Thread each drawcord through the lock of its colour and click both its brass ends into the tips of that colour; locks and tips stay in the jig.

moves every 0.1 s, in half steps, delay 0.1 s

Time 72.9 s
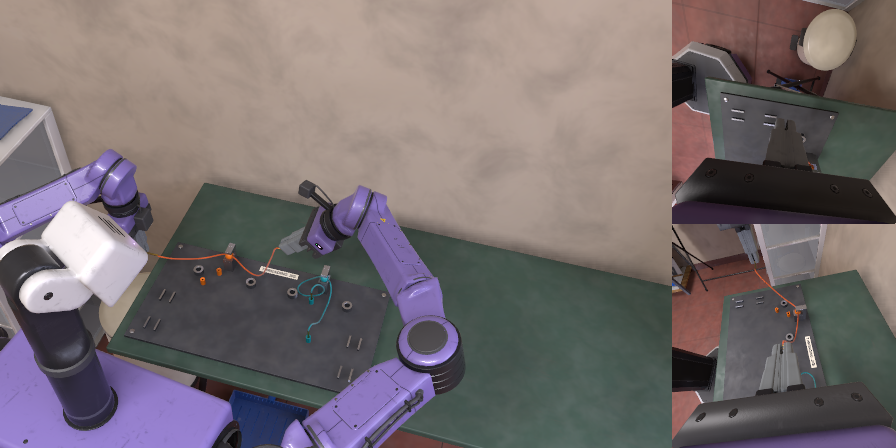C547 R484758474432570519526500597002e543710383 L409773479508600499526499597003e332739442

L519598475
R500500500 L523588484
L523570488
L523546493
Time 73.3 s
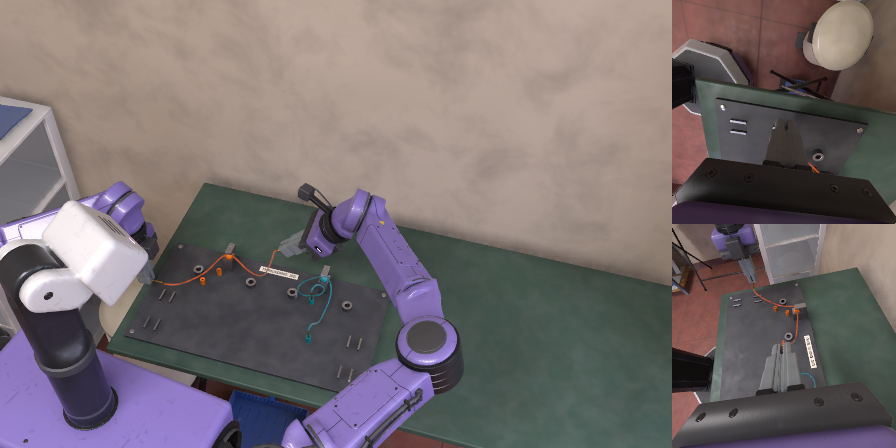C547 R484760475432571519526499597002e543711384 L411789474508600497526500596003e331744440

L520530495
L513518496
L508510498
L504504500
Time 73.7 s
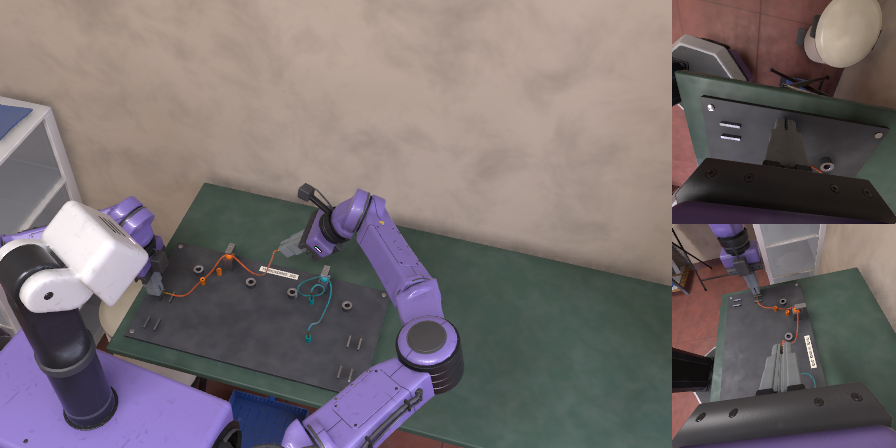C547 R484760475432571519526500597002e543711384 L415796473508600498526500596003e334748440

hold
hold
hold
L500498500500500500512
hold
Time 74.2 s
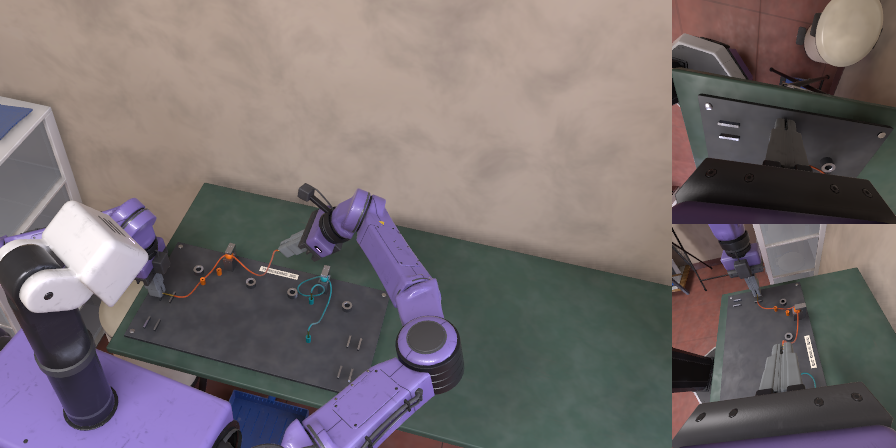C547 R484759475432571519526500597002e543711384 L415796473508600498526500596003e334748441

hold
hold
L500498500
L500490500
L504476498502506499504
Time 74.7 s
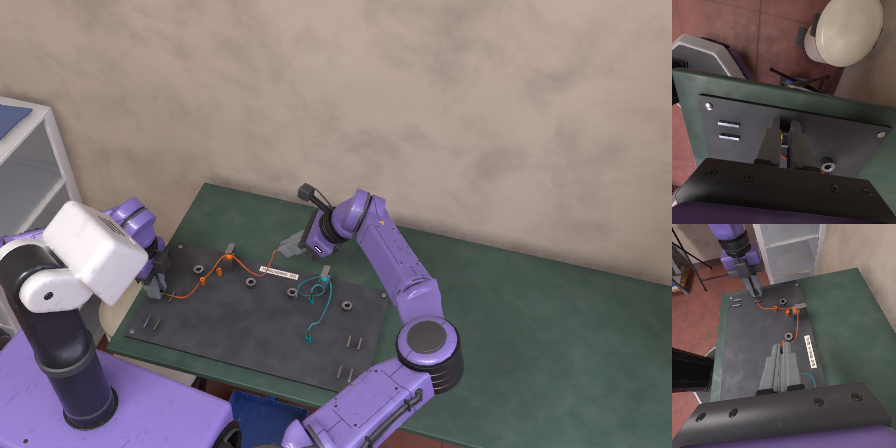C547 R484759475432571519526500597002e543711384 L415796473508600498526500596015e334748441

L512454496503520496500
L525432496504540491500
L542406495507566483500
L557394494511590477500e521472523
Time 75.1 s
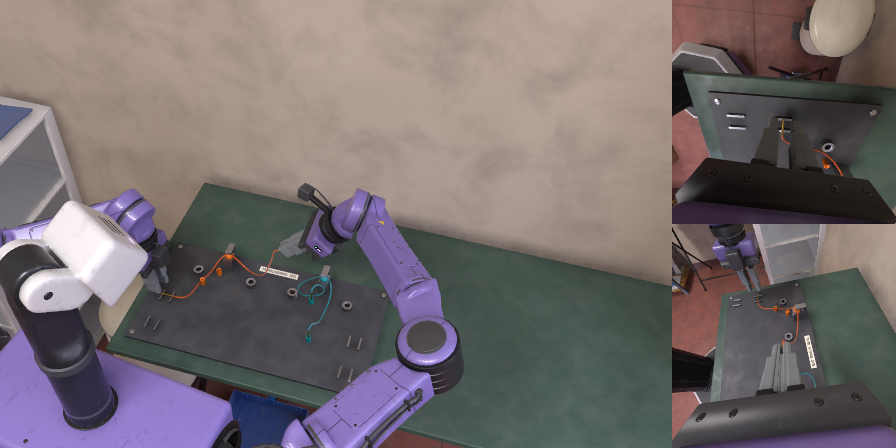C547 R484759475432571519526500597002e543711384 L418788473511599498540497592019e334745442

L568392493515610472500e529474526
L573406495521622470500
L577428497526628467500
L579450501531630464500
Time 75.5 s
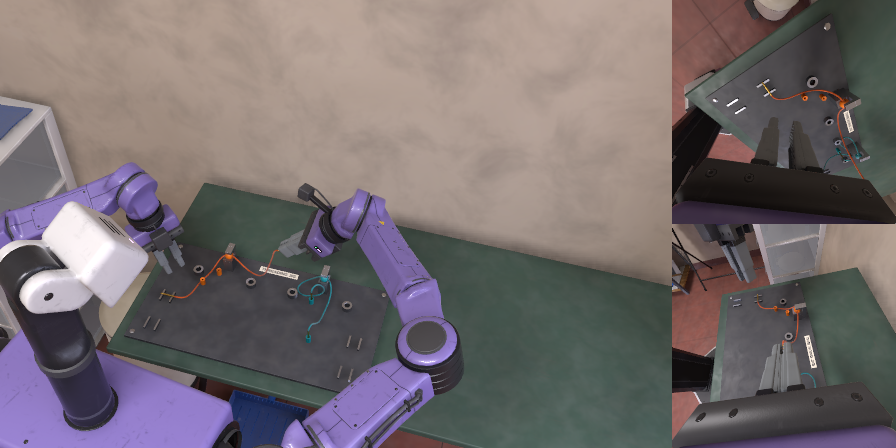C547 R484759475432571519526500597002e543711384 L429770472525597496585480548019e339741446

L578472504539628461500
L577486506544626458500e527512509
L579494510550624457500e528522506
L580496514555620457500
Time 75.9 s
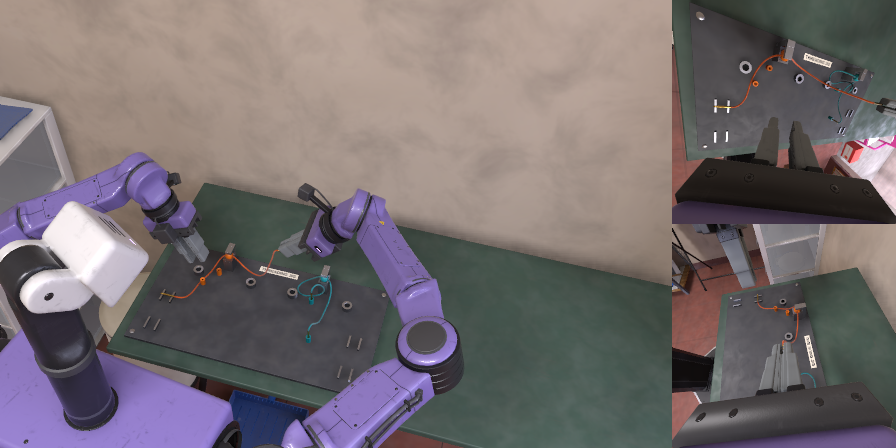C547 R484759475432571519526499597002e543711384 L443765472542590491585458470019e344739449

L584494516560618454500
L587488517564614453500
L588480519568608453500
L587474517566598454500
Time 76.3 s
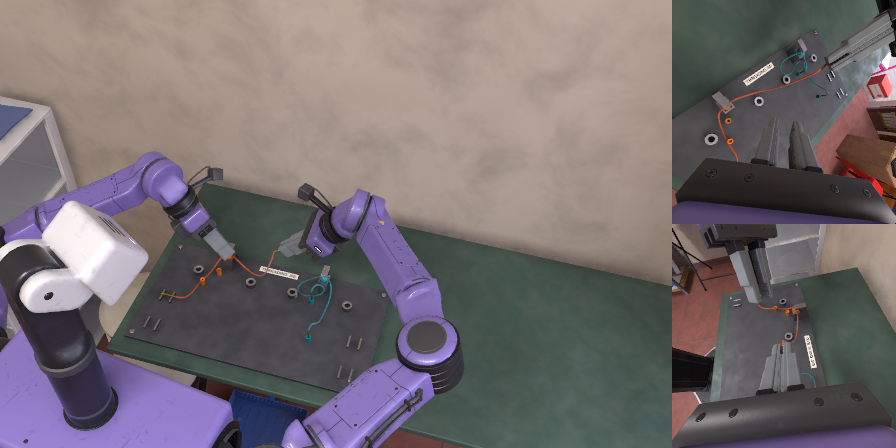C547 R484760475432571519526499597002e543711384 L457763475557581486530464412019e351742451

L584478512558580460500
L577486506545562469500
L564502502530538480500
L550510497517520489500e538516501
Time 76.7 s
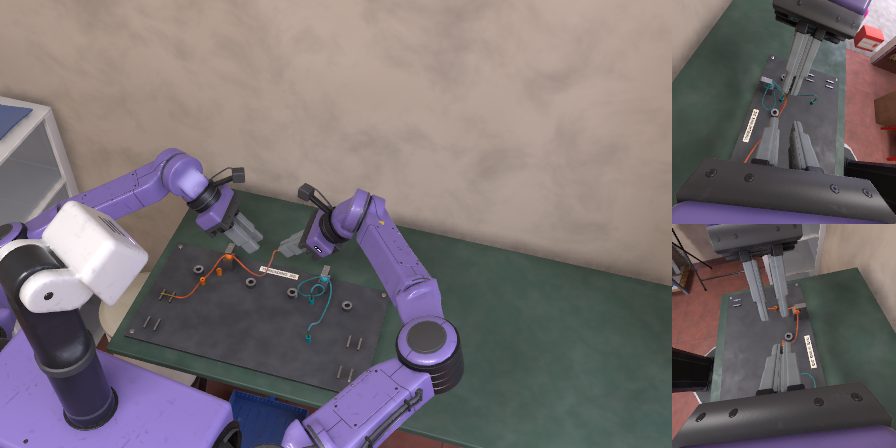C547 R484759475432571519526500597002e543711384 L472759477567572482480494402019e360742453

L534514496508508494500
L521510496
L510506497
hold
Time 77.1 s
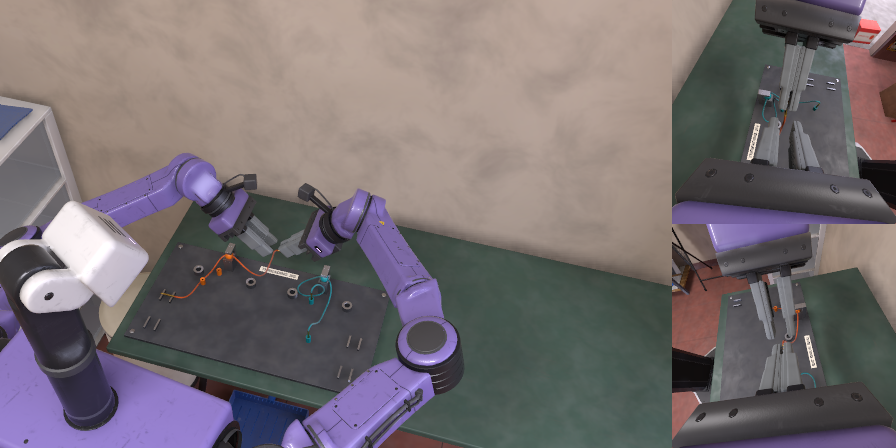C547 R484760475432571519526500597002e543711384 L478761476568571481473500404019e366744454

hold
hold
L508506498
L516512496
L521514494
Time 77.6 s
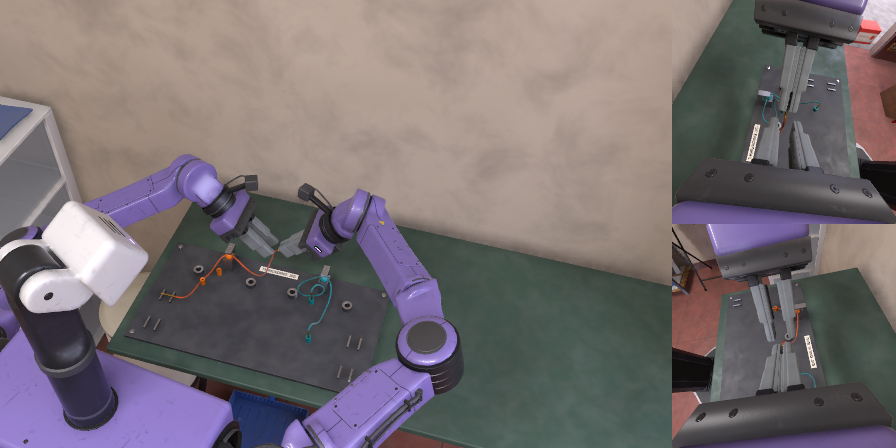C547 R484759475432571519526500597002e543711384 L478762476568571481474500404019e366745454

L520510495
L512506496
L506502499498498501482
L502500499
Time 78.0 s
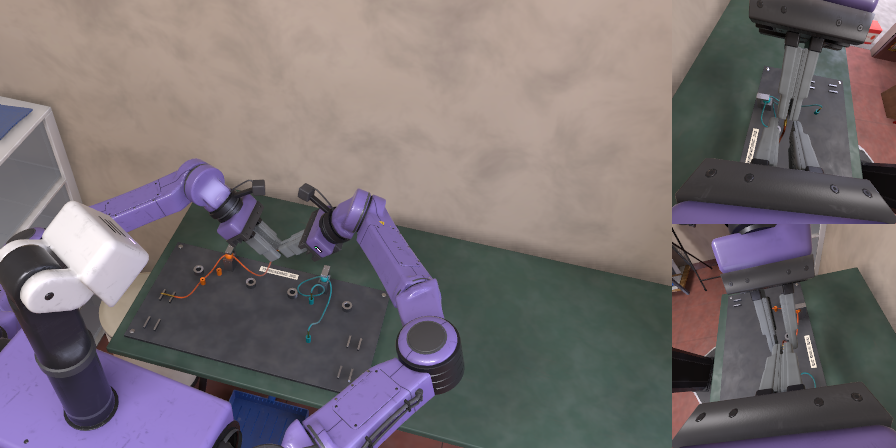C547 R484760475432570519526500597002e543711384 L481764475568571481473500404019e369745454

hold
hold
R500500500500500500512
hold
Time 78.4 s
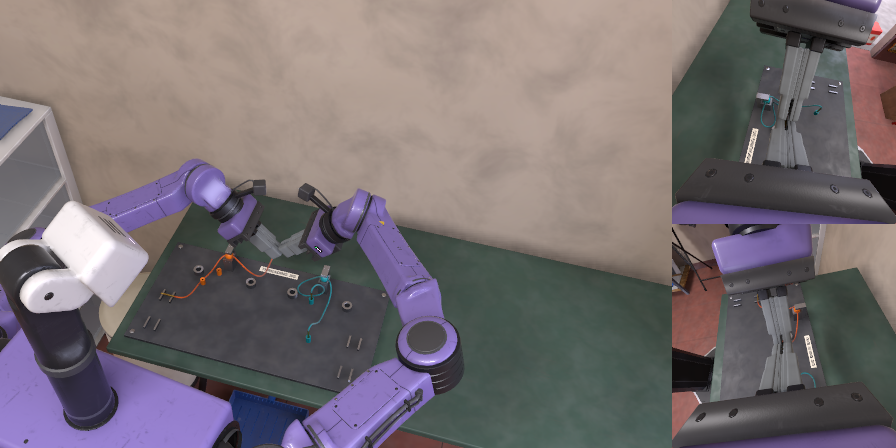C547 R484759475432570519526499597002e543711384 L482764475568571481474499403003e369745454

hold
hold
hold
hold
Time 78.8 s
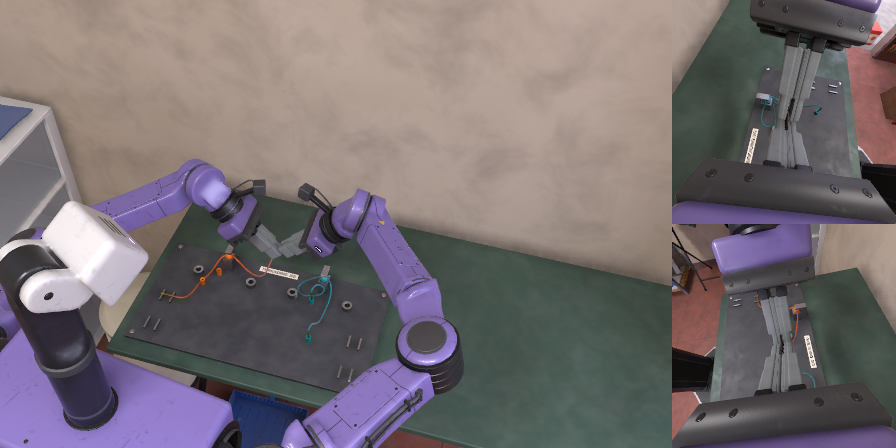C547 R484759475432570519526499597014e543711384 L482764475568571481474499403003e369745454

hold
R505494497
R512486496 L498500501502502499500
R520480495 L493500504509508500500
R520480495 L485500510518516504500
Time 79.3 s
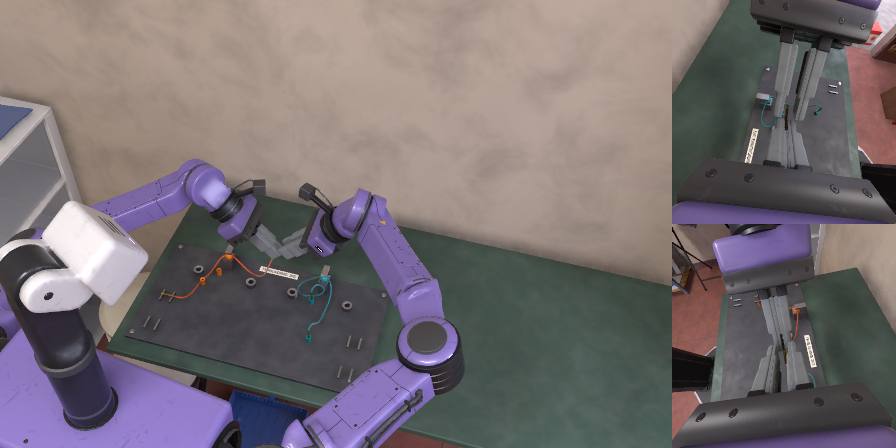C547 R485759474432571519526500597014e544711383 L482764475568571481474500403003e369745454

R509494496500504504500 L474498520536532509500
R493512499503506510500 L463498529551546513500
R466546504505512520500 L452496538567562518500
R446570509509516527500 L444496541580570521500
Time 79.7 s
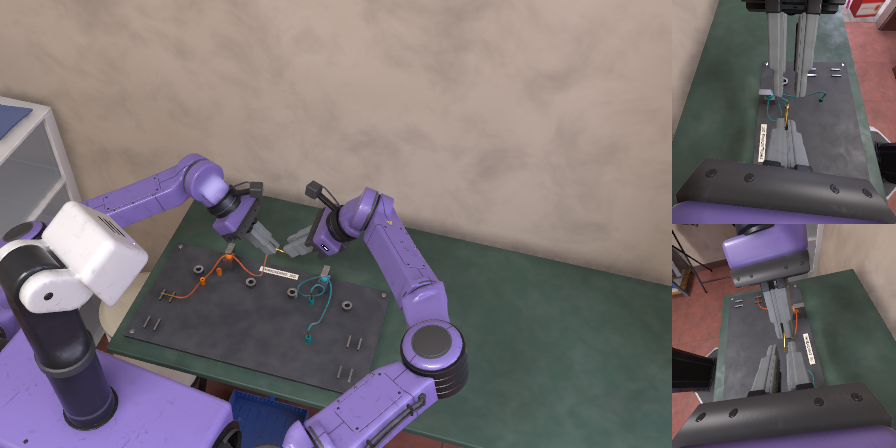C547 R487757474431569520528500596014e545711381 L478764478563576484459515410003e368741455

R434586511511520530500 L442494540587578522500
R435584512510520529500 L443496537589580522500
R446568509510516524500 L445504532589582522500
R461548506506512517500 L446512527590580524500e447474493
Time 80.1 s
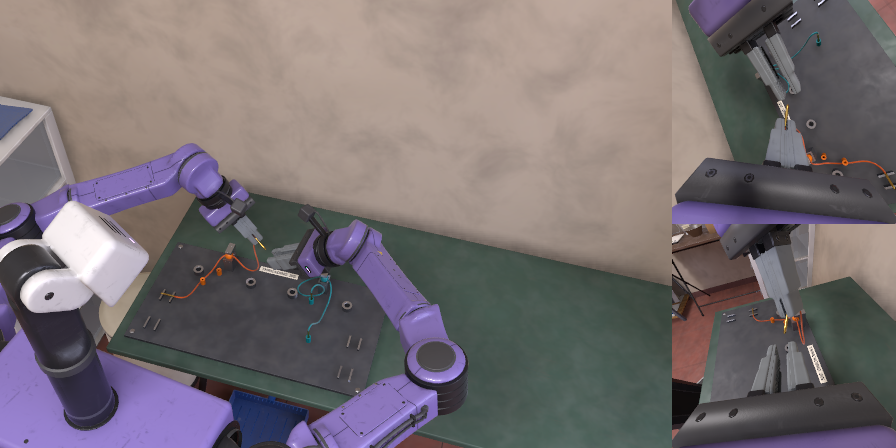C547 R478768475424558529536500593014e547723381 L469763484550586498427541445003e364731456

R479526504 L445524521589580525500e438486488
Re498508501 L445532516588580523500e434498484
L445542510587578522500
R497500499501500502500 L447550506584576521500
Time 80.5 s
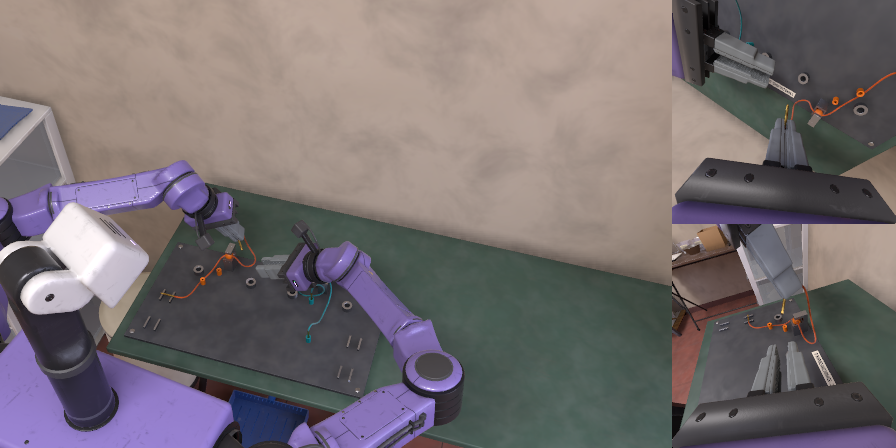C547 R472776476421549536542500591014e547729381 L460766489543587524410542510003e354727454

L453560501572566520500
L462562501559552515500
L475562499538536510500
L483556497523522506500
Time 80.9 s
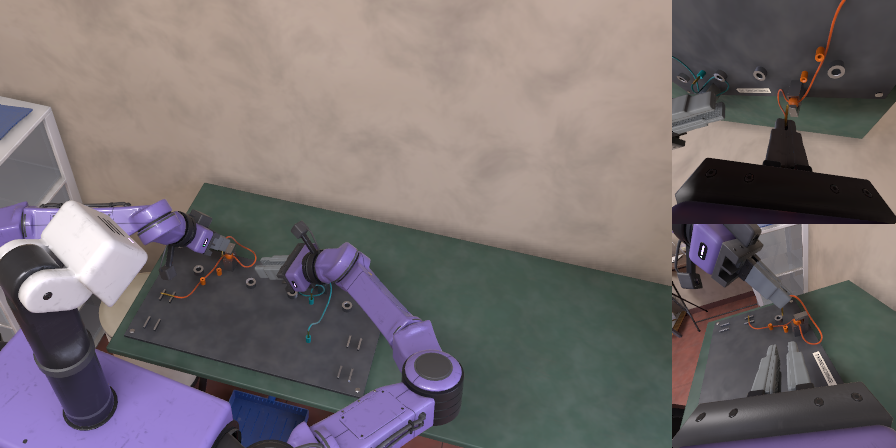C547 R472776476421549537542500591014e546729381 L450776490548575545425509565003e341729450

L492542497
L497528499504504500500
L500512500
hold
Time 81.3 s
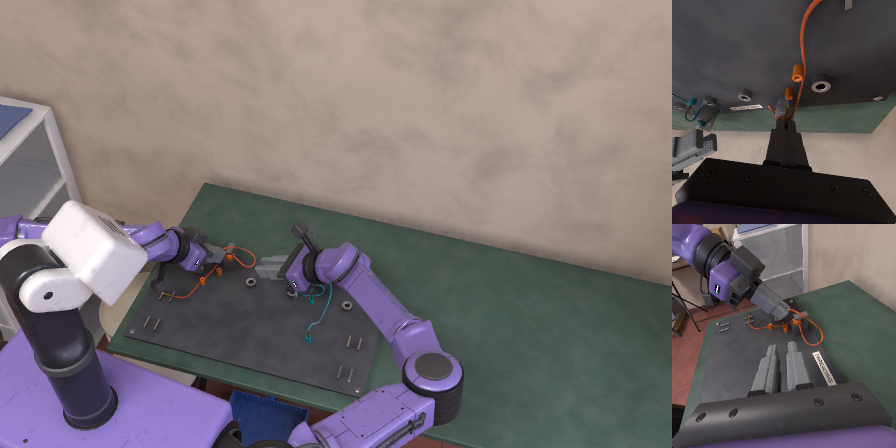C547 R472776476421549537542500591014e546729381 L448784490551571548431500573003e339732448

hold
hold
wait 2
L502504499
L503510501e502514499
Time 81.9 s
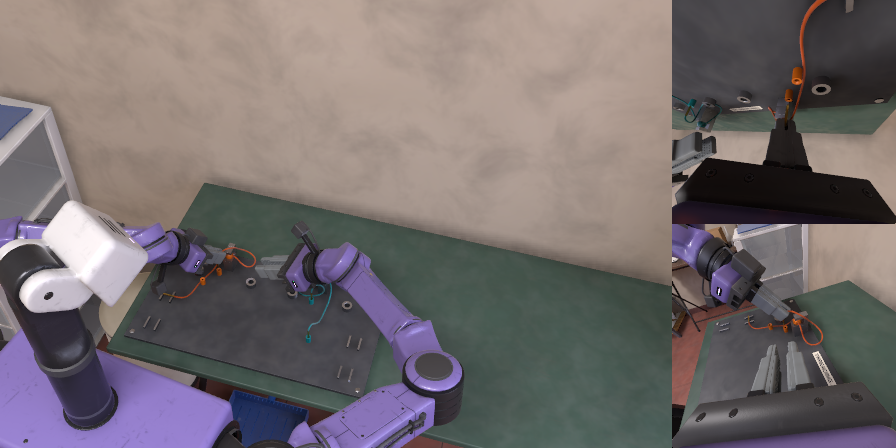C547 R472776476421549537542500591014e546729381 L448785490551571548432500573003e338732448

L503514501e504514500
L501514502
L500514500
L498512501
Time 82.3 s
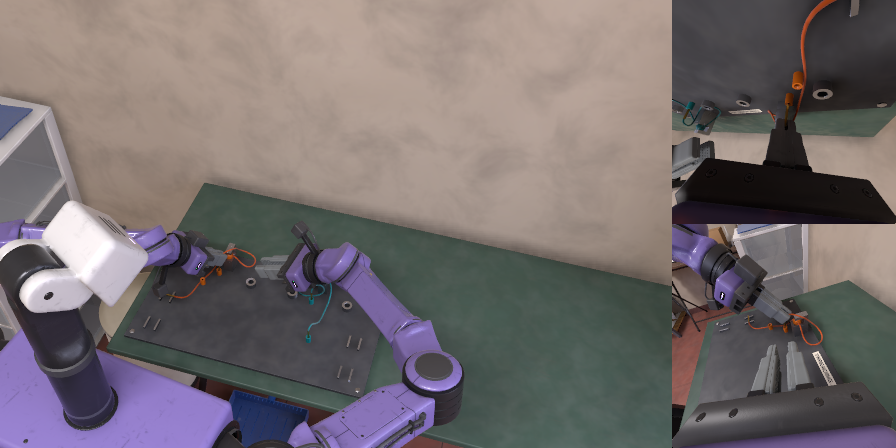C547 R472776476421549537542500591014e546729381 L449787490551571548432500573003e339734448

L500508500
hold
hold
hold
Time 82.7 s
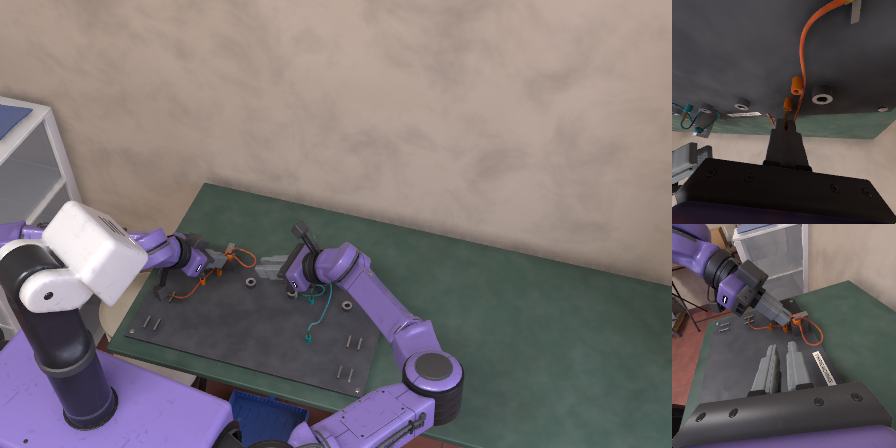C547 R472776476421549537542500591014e546729381 L449788490551571548432500573003e339735448

hold
hold
L500506500
L500510500
L499516498
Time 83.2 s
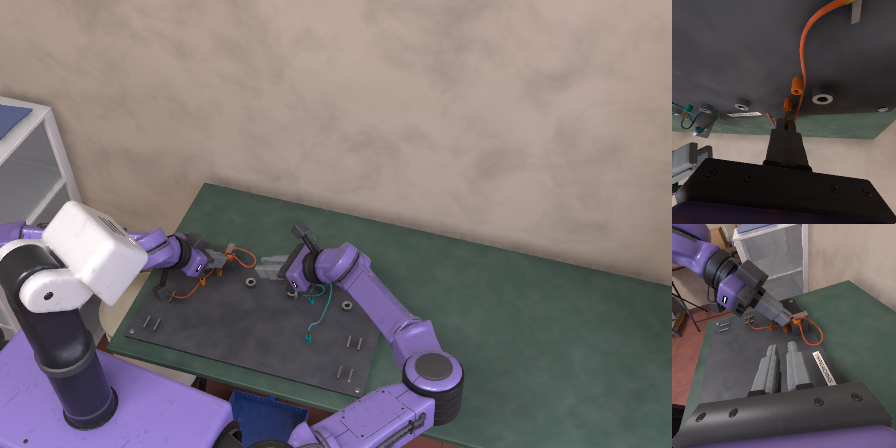C547 R472776476421549537542500591014e546729381 L449788490552571548432500573003e339735448

L499518498
L499524498
R501502502 L498530501
hold
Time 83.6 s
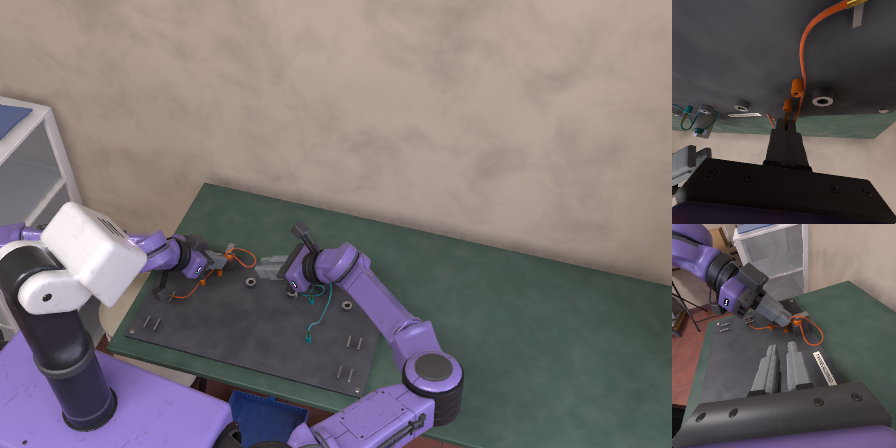C547 R472776476421549537542500591014e546729381 L449789490552570549432500573003e339735447

hold
hold
L499512498499500503500
L499500498500500500512
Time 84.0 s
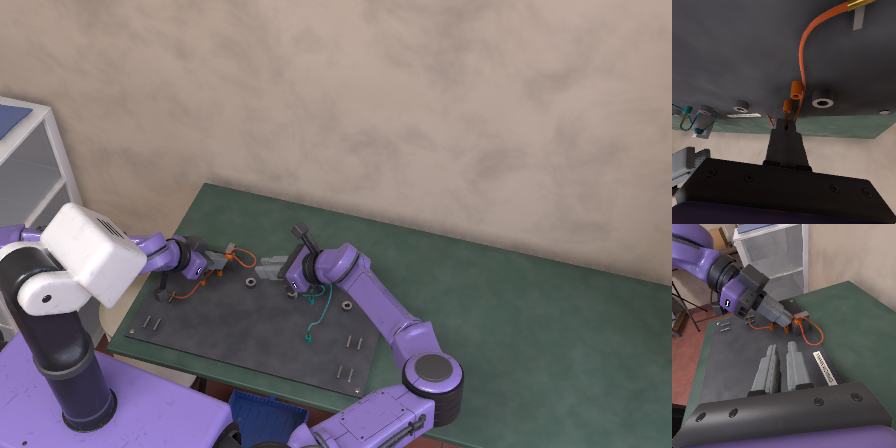C547 R472776476421549537542500591014e546729381 L449789490553569549432500573003e339736447

L500498500
L500498500500500500500
hold
L499498498
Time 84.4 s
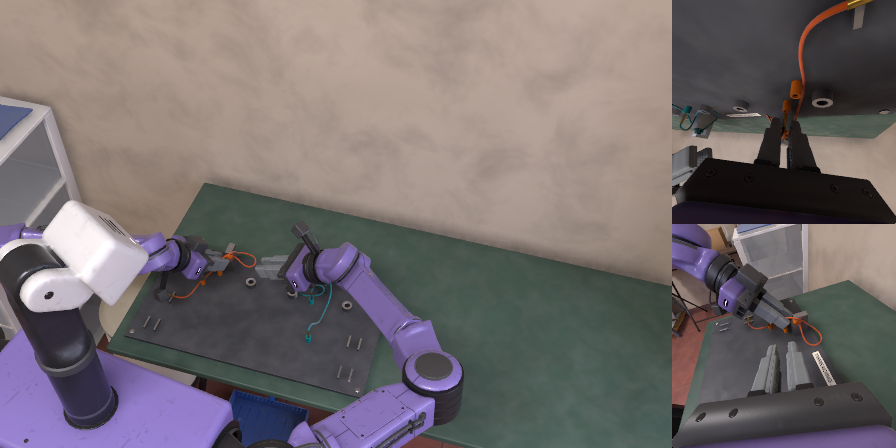C547 R472777476421549536542501591014e546729381 L449789490553569550432500573015e339735447

L496500496
R500500500499500498504 L490500494
R490494498498498496500 L483500484
R479486493499496494500 L478498478
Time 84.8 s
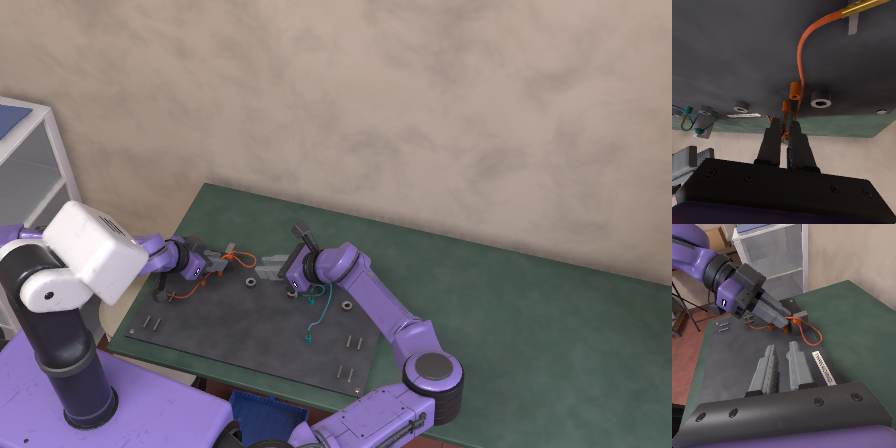C547 R472776476421549536542500591018e546729381 L448789489553569550432499573015e338735447

R459476485496490488500 L470492470498498501500
R443468479494488483500 L463482467495496498500
R433460478492484479500 L462470468485490492500e457490472
R433460478492484479500 L462462472471480483500
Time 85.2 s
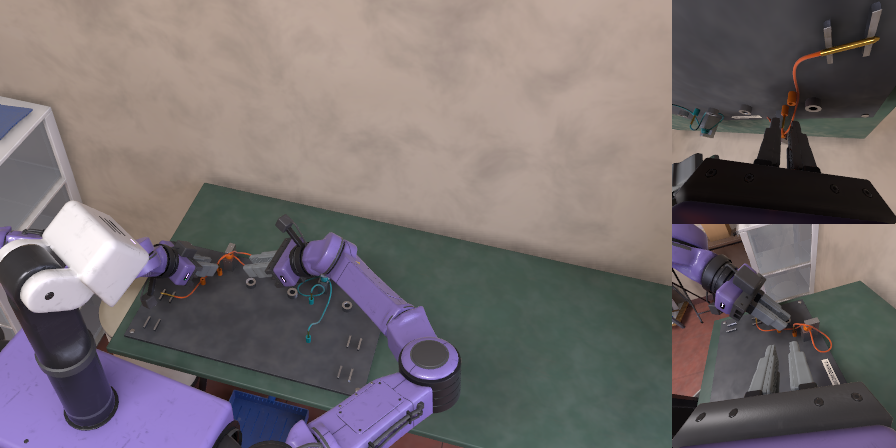C547 R465772474423555531537500593018e545724383 L442787484552570550431501572015e333734444

R445466480494486483500 L465458479451466473500
R459474485496490487500 L467456487432452467500
L470456493415440460500
L470460497405432458500
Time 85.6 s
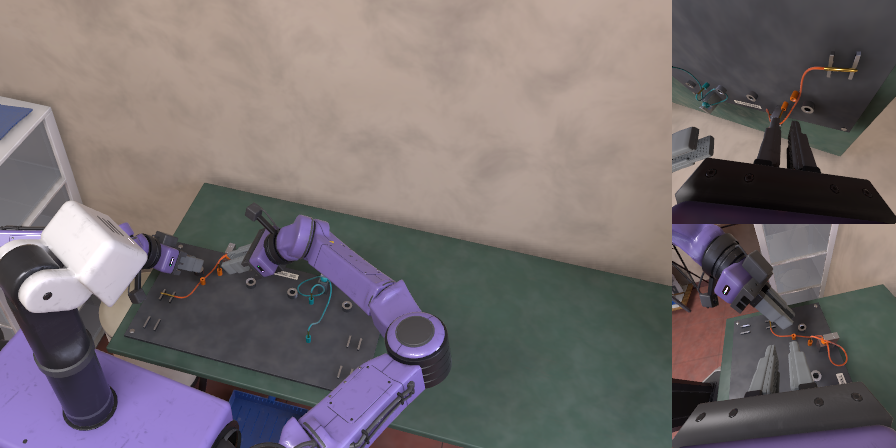C547 R455767471427564523530500595018e540715388 L436780481554574539420531551015e326731439

L470466502397426460500
L470474506395424463500
R500500500 L470484511392424471500
L468496512392424476500e498510496
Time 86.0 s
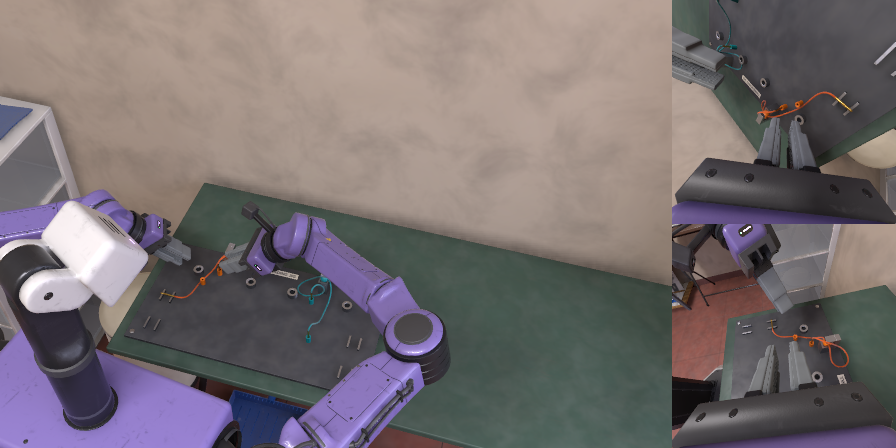C547 R455766470427564522529500596018e539714389 L431775481559578521421561494015e322729436

Re496490502 L467510514391426483500
L467522514392426489500
L470534517402434495500
L474542515414444498500
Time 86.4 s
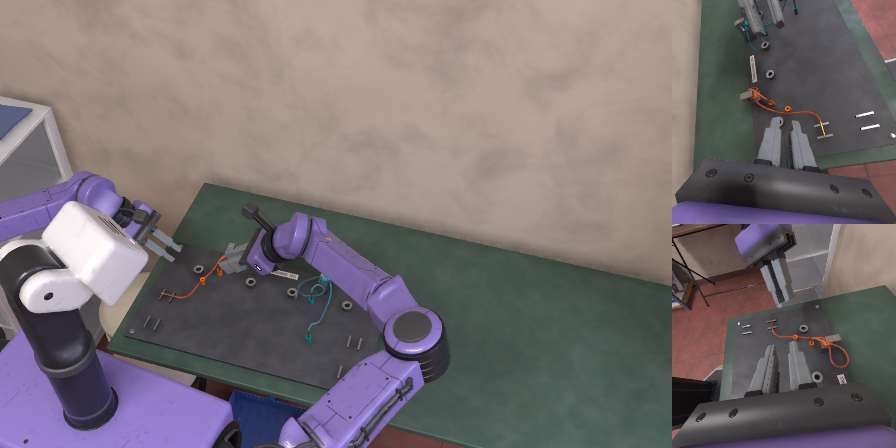C547 R455766470427564522529500596018e539713389 L426776483564576497447542426015e322731436

L479546512437460500500
L484542508455472500500
L491534504
L496524502491494500500
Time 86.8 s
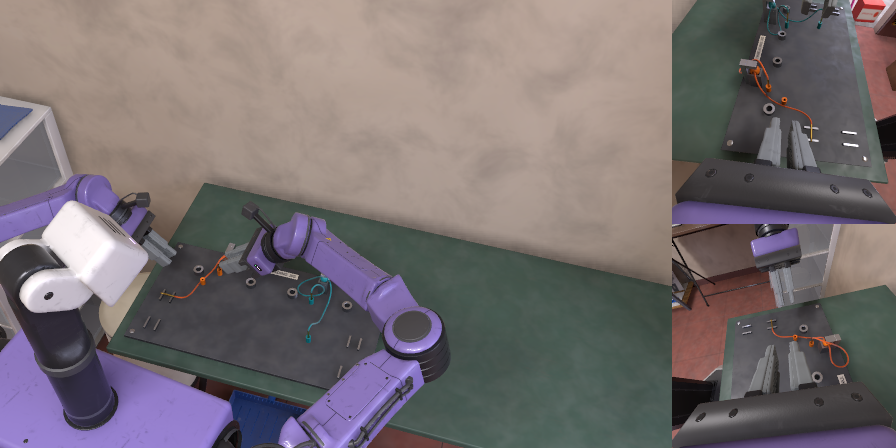C547 R455766470427564522529500596018e539713389 L422783485568572483472504404015e324733437

hold
hold
hold
hold
L500504487
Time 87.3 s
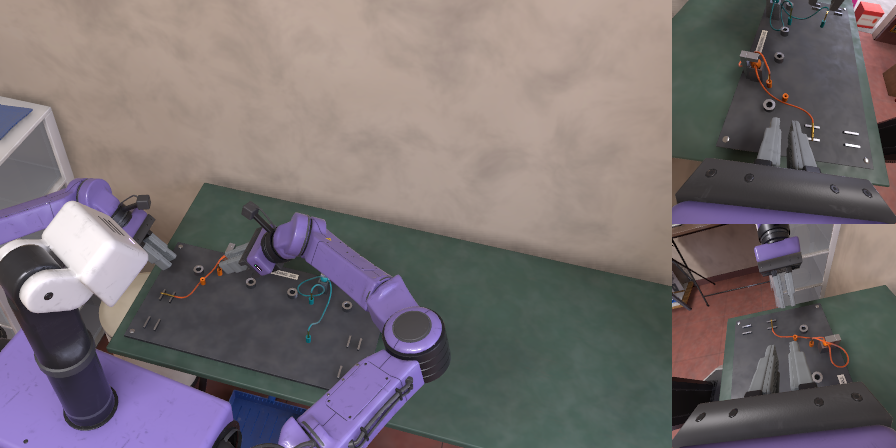C547 R455766470427564522529500596018e539713389 L421786485568571482474501403015e324734437

L498510470
L497518445500498500500
L497524430
L498530434
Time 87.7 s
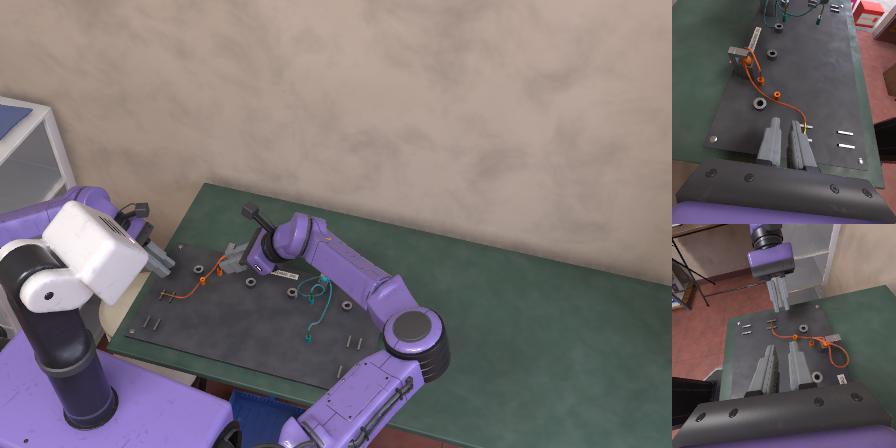C547 R455766470427564522529500596018e539713389 L421788480568571483475501403015e322734435

L499534449
L500528473
L501522488498500501500
hold
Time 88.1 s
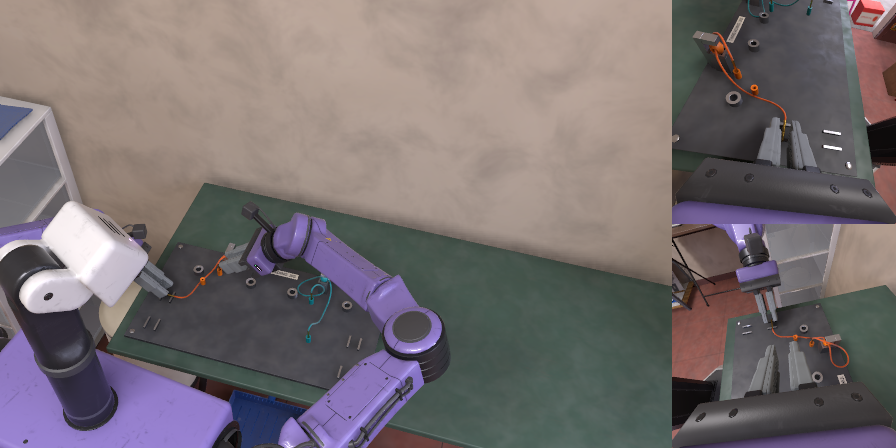C547 R455766470427564522529500596018e539713389 L421793472568571483475501403015e319734431

hold
L500500500
L500500500500500500486
hold
hold
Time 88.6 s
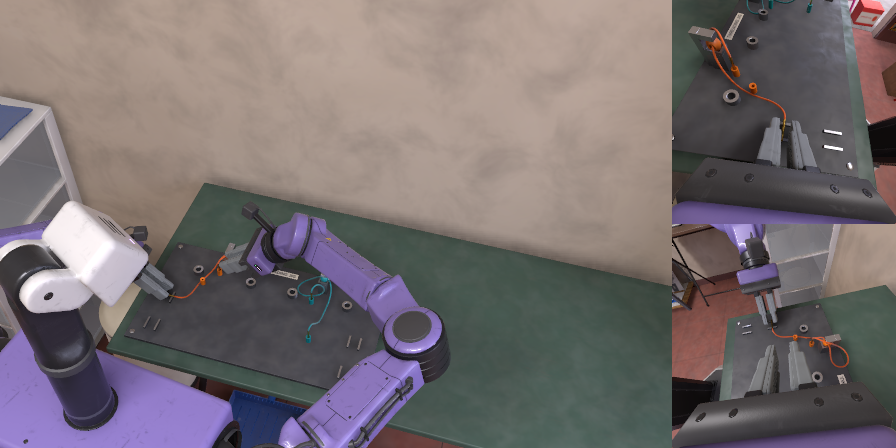C547 R455766470427564522529500596018e539713389 L421794471568571483475500403013e319734432

hold
R498498501
R486496503499500498500 L498494501
R469494509498498496500 L496486502
R441490516496496493500 L494472505
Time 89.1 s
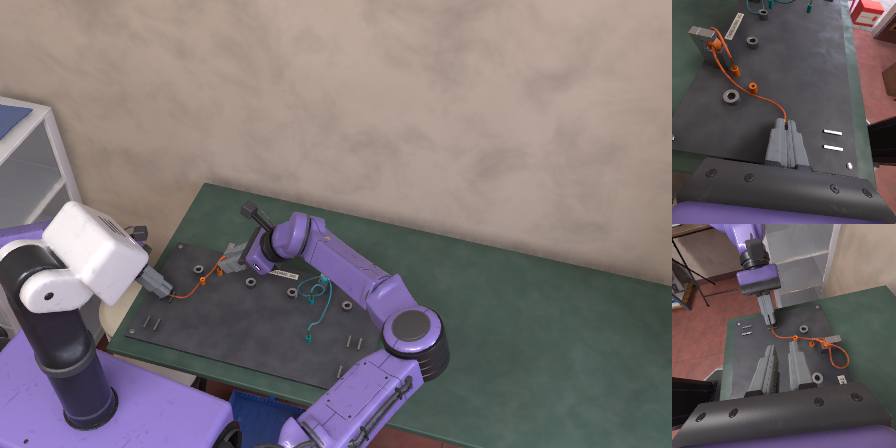C547 R454766471427564522529500596018e539712389 L421794471568571482475500403003e319734432

R418488523497496490500 L493460508
R404490523497496490500 L496440513
R404498523497496490500 L498424519
R420508520 L505410524500502500500
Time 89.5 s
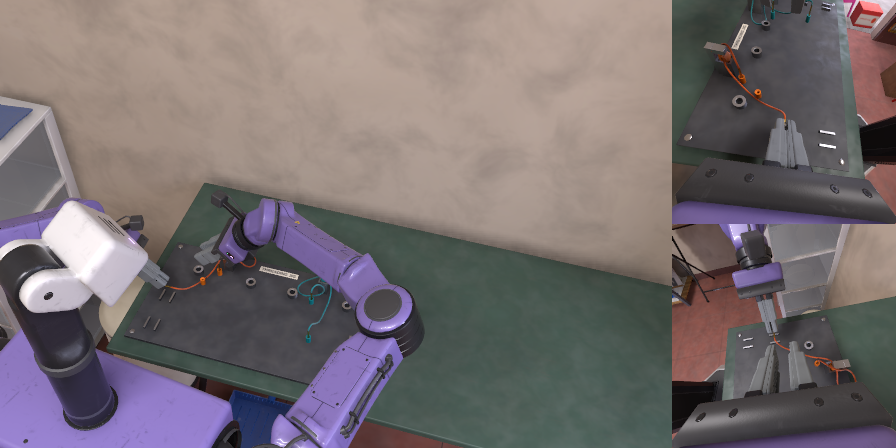C547 R440764474430569519527501596018e529709397 L420786473568571483475500403003e318732431

R439516517500500496500 L509408527
R459520512 L512418523e515494517
R475518508 L510432520
L507452514
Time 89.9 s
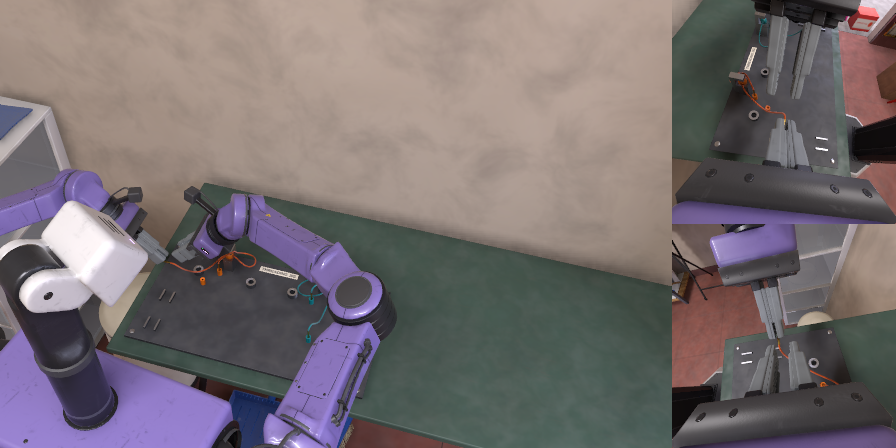C547 R430767477432571518526501597018e519710403 L421771477568571482474500403003e319729433

L505470511
L503484505
R500500500
hold
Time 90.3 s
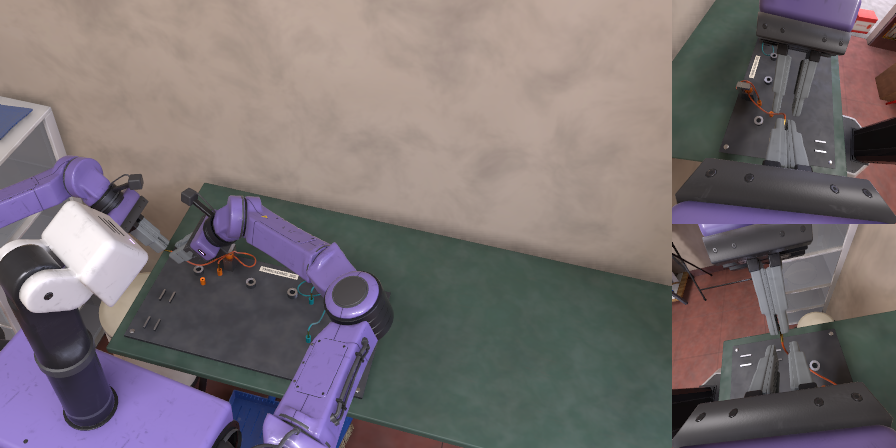C547 R429768477432571518526500597018e518710404 L422766479568571482474500403003e321729435

hold
R494504501
R488508504500498500500
R480512505
R476512505
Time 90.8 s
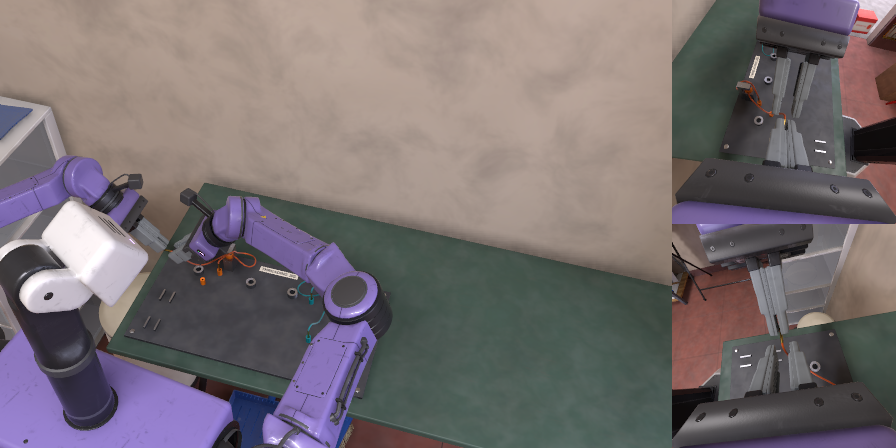C547 R428769478432571518526500597018e517711404 L422766479568571482474500403003e321729434

R478508504
R486504503
hold
R498500501500500500482
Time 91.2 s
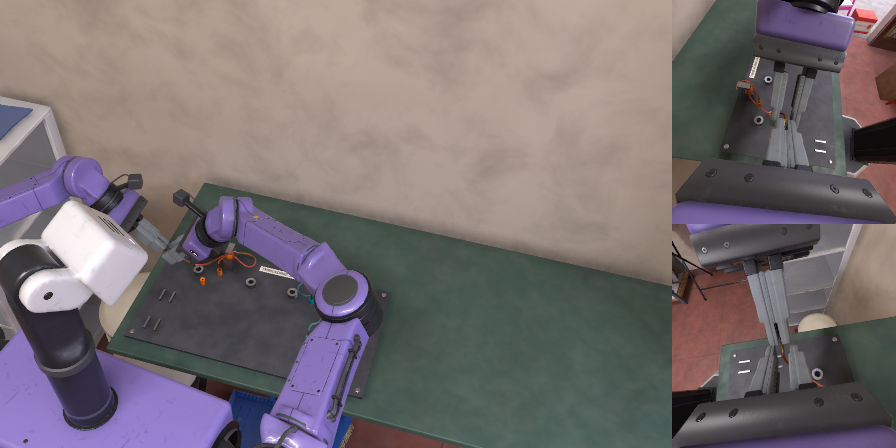C547 R424770479432571518525500597018e514712406 L422766479568571482474500403003e321729434

hold
hold
hold
L502500499500500500511
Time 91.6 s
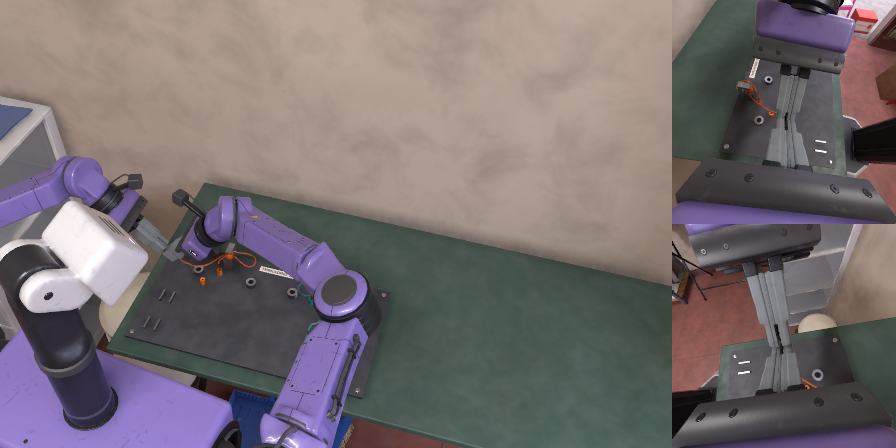C547 R424770479432571517525501597003e513713406 L422766479568571482475500403003e321729434

hold
L500500500
L492494502499500498500
R500500500502500499500 L484490504498500496500
